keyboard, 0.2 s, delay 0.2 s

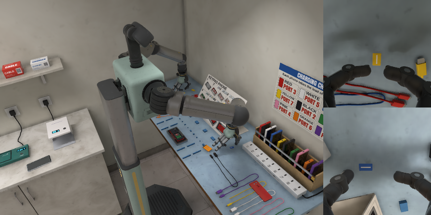R 307 1180 1165, -5 100 -1, -96 -5 -27, 59, tips 0 -46 144, 23 102 129, 0 31 132, -23 99 133. L 67 1187 1857, 1 100 2, 91 -2 41, 17, tips 0 18 129, 23 -102 129, 0 -16 130, -23 -103 129. Base. Camera 2066, -6 59 81, 99 10 0

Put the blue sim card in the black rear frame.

R> d6 f3 w4 e2 l1 x24 thumb 0 8 -4 middle 0 1 0
